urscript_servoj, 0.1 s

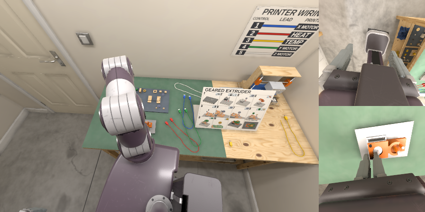R joints 64 6 77 97 -130 0 -34, 154 -384 923, 0 0 -100, -99 -17 0, 12. L joints -7 7 42 100 0 31 7, 388 143 1072, 0 0 -100, 0 -100 0, 94. Torso joints 851. Base. Head -79 58. Camera -45 -72 1712, 10 -52 -85, -98 -18 0
servoj([1.1208, 0.0971, 1.3440, 1.6951, -2.2728, -0.0009, -0.5919]) # right
rq_move(222) # right
servoj([-0.1305, 0.1184, 0.7311, 1.7533, 0.0011, 0.5387, 0.1294]) # left
rq_move(0) # left
set_torso([0.851])
set_base([0.000, 0.000, 0.0000])
set_head([-1.3861, 1.0151])

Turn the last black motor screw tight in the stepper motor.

servoj([1.1272, 0.0888, 1.3542, 1.6864, -2.2759, -0.0046, -0.5959]) # right
rq_move(221) # right
servoj([-0.1318, 0.1196, 0.7312, 1.7525, 0.0004, 0.5385, 0.1312]) # left
set_base([0.000, 0.000, 0.0002])
